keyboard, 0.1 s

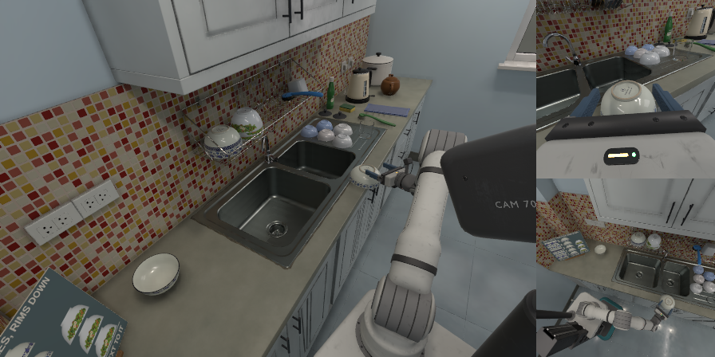R 431 725 997, -46 16 88, 89 2 46, 95. Base. Camera 1630, -5 59 80, 100 8 0

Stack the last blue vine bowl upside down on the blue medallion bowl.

> a4 f2 w5
